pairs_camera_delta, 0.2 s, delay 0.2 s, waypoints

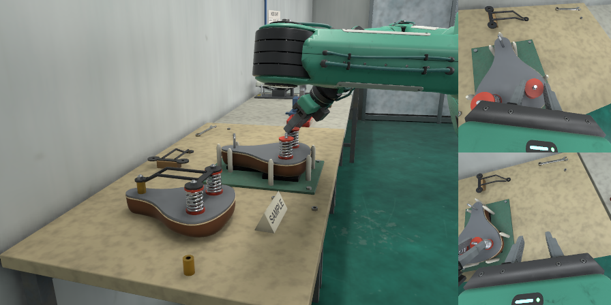R 274 -186 1271, -55 70 46, 36 -30 88, 46. L 185 -75 1132, -46 58 67, 69 -25 69, 38. Base. Camera 414, -3 -95 -31

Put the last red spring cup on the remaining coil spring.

R: position x=+0 y=+0 z=-1 rotation rx=+0.1 ry=-0.7 rz=-0.2 | L: position x=+0 y=-1 z=+0 rotation rx=+0.2 ry=+0.1 rz=-0.4 grip=+12 | base forward=+0 left=+1 turn_left=+0.0
